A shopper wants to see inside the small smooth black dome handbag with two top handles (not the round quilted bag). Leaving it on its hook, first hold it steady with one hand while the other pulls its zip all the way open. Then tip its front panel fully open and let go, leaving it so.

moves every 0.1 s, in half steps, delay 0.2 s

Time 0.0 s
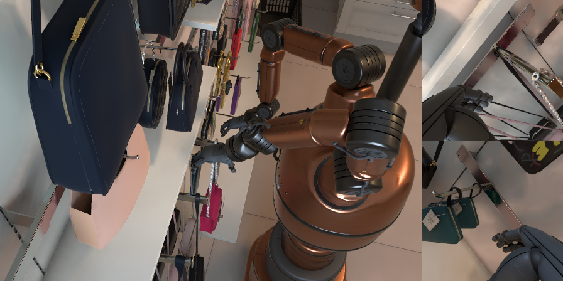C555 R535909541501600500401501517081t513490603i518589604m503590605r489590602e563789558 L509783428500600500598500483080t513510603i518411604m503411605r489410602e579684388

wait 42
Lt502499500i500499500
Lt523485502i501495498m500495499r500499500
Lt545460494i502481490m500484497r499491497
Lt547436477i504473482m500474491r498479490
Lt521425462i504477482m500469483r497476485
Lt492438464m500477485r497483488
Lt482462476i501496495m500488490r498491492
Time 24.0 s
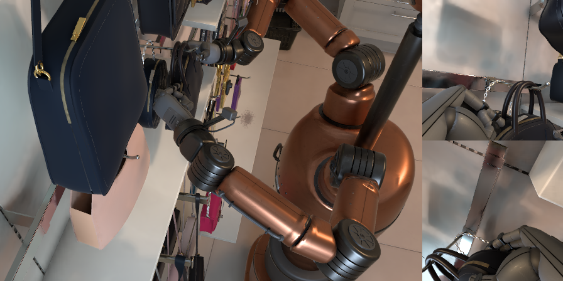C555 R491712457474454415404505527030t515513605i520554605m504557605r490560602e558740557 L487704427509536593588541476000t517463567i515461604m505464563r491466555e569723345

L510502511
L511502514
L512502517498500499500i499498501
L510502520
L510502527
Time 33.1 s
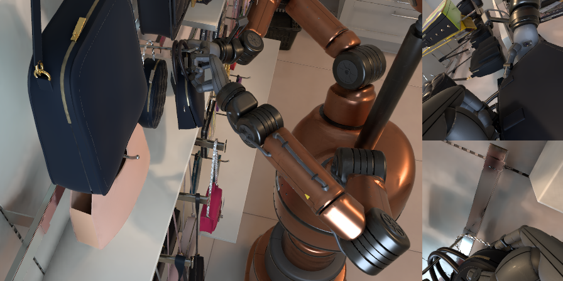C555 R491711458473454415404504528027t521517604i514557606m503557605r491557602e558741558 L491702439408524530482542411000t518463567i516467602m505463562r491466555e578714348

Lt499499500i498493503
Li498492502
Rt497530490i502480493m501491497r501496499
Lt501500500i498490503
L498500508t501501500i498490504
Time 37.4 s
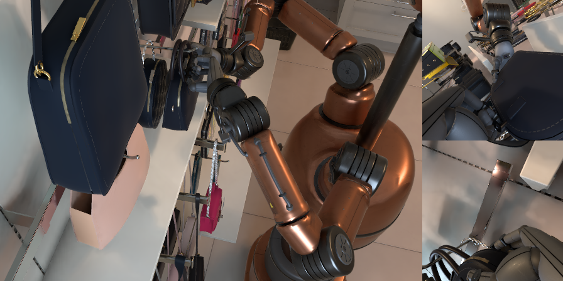C555 R492712457470448420410489541028t520516604i516557606m504557605r491557602e552746554 L490702437411524539459500409000t518463567i515462604m505463562r491466555e559730347

L504508520499508497500
L506508520499508497500i499495502
L506508525499508497500
L509508528499508497500t500499500i498491504
L508510530499508497500i498488505
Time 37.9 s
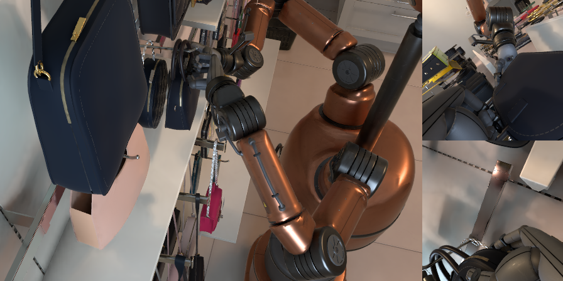C555 R492712457470448420410489542028t522516604i516557606m504557605r491557602e552746554 L491702440414524545454500411000t518464568i516470600m505463562r491466555e555732348

L506510534499508497500i497486506
L507510536499508497500t500497499i497483507
Rt494530489i500478492 L506510534i496481508
L504510528499504497500t500498500i496478509
Li495476509
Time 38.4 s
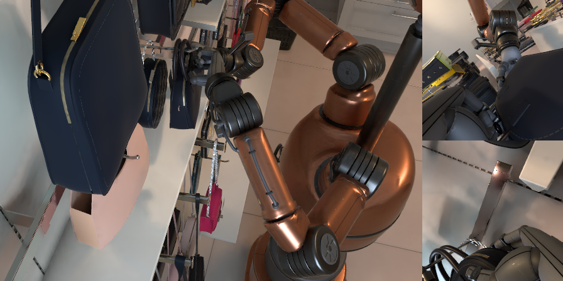C555 R492712457470448420410488542028t524518604i515558606m504557605r491557602e553747554 L492702443416524549450500414000t518465568i517474598m505463562r491466555e553732350

Rt492529490i502478493m501490497 L504512526i495475510
Li495473510
Li494471510
Li494469510
Li494468510
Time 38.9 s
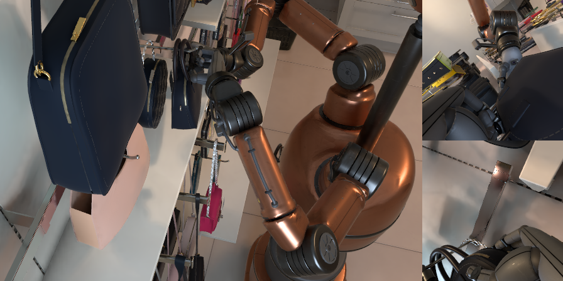C555 R492712457470448420410488541027t523518603i514559606m504558606r491557602e553747554 L492702443416524549449500414000t518464568i517474598m505463562r491466555e553732350

Rt490529490i502477492 L504512526499504497500i494465510
L503510528499506497500i494466509
L504510530500510496500i494466508
L505510533500512496500i494465508
R503502499500500500500 L506510536500512496500i494464508
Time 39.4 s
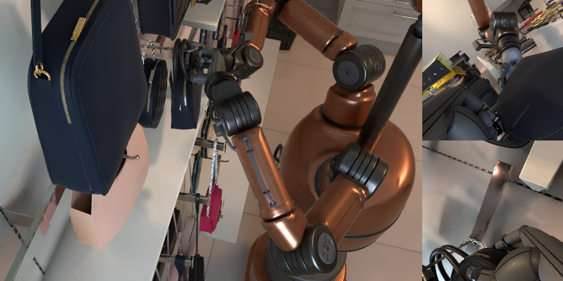C555 R492712457470448420410488541028t523518604i514559606m504558606r491557602e553747554 L492702443417524551447500415000t518464568i517472599m505463562r491466555e552732350

Rt489529490m501489496 L506510536500512496500i493463508
L505510533499510497500i493462508
L506510534i493461508
L506508534499506497500
Rt488529490
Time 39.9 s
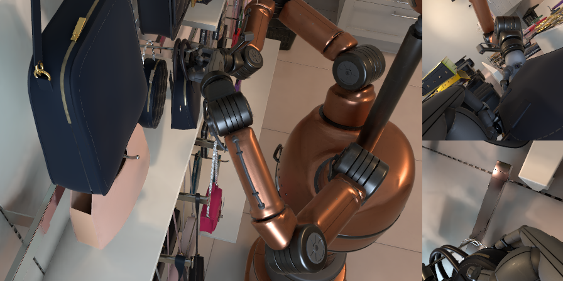C555 R492712457470448420410488542028t523518604i514559606m504558606r491557602e553747554 L492702445422525557441500419000t518464568i517472599m505463562r491466555e548734352

L505510533i493460509
R503502497 L505510533499502497500
Rt487529490 Li493459509
hold
L504508528501502498500
